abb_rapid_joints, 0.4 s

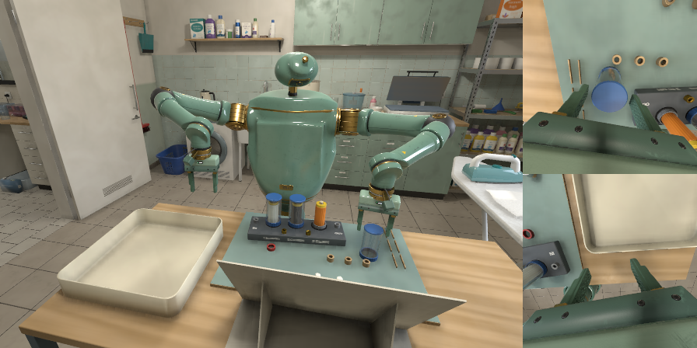R joints 129 56 -126 121 126 -88 75, 409 -265 1048, 3 -1 -100, 16 -99 1, 70. L joints 110 61 -116 111 118 -89 65, 437 313 980, -1 0 -100, -18 -98 0, 73. Torso joints 354. Base. Camera 1211 116 1479, -90 -19 -40, -21 98 0
T_ROB_R: MoveAbsJ [129.3,55.8,-125.8,121.3,126.3,-88.3,75.4], vmax, fine, tool0;
T_ROB_R: g_MoveTo 70.3;
T_ROB_L: MoveAbsJ [110.1,60.7,-116.2,111.2,117.7,-89.3,64.9], vmax, fine, tool0;
T_ROB_L: g_MoveTo 73.1;
Set_torso [354.2];
Set_base [0.0,0.0,0.0];

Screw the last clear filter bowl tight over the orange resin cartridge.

T_ROB_L: MoveAbsJ [108.7,60.6,-116.2,111.0,115.9,-87.8,64.7], vmax, fine, tool0;
Set_base [-0.2,-0.1,0.0];
